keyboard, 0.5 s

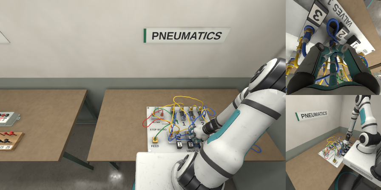R 353 844 314, -26 96 9, -94 -27 23, 8, tips 0 -6 141, 9 -2 145, 10 11 144, -10 11 144, -9 -2 145. Base. Camera 933, 0 77 64, 100 0 0

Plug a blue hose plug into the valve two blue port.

> a1 f16 z27 thumb 0 13 -14 index -13 5 -25 middle -9 -11 -23 ring 8 -12 -23 little 14 4 -25
